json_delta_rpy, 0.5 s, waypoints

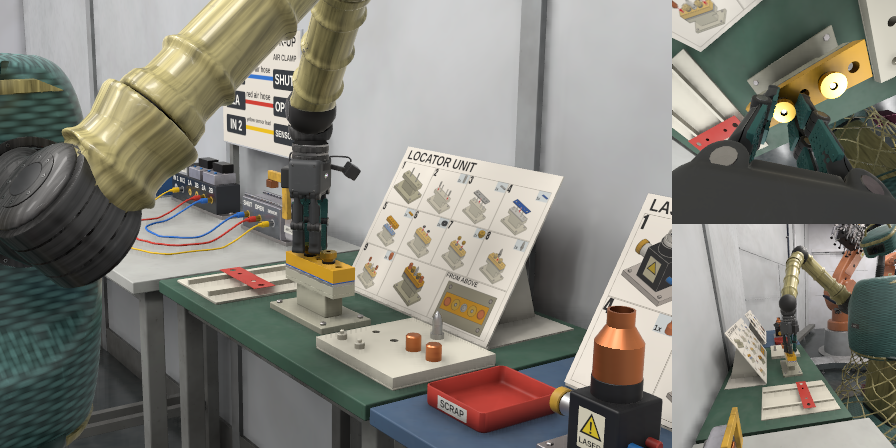R 662 63 130, -1 1 -100, -84 -54 0, 24. Camera -411 -1201 520, 65 73 -21, 74 -67 0

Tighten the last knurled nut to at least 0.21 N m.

{"arm": {"position": {"x": 0.2, "y": -0.2, "z": -2.3}, "rotation": {"roll": -0.6, "pitch": 0.1, "yaw": -59.3}, "grip": 0.13}}
